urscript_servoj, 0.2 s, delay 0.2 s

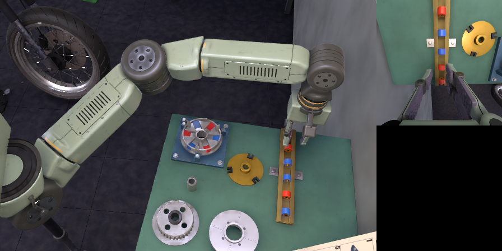R joints -40 110 94 62 71 96 88, 850 80 935, -1 0 -100, -93 36 1, 30. Torso joints 596. Base. Camera 509 -369 1694, 9 57 -82, 99 -17 -1
servoj([-0.6902, 1.9154, 1.6395, 1.0886, 1.2313, 1.6769, 1.5404])
rq_move(191)
set_torso([0.596])
set_base([0.000, 0.000, 0.0000])

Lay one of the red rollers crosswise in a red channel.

servoj([-0.7096, 1.9015, 1.6442, 1.1236, 1.2386, 1.6538, 1.5206])
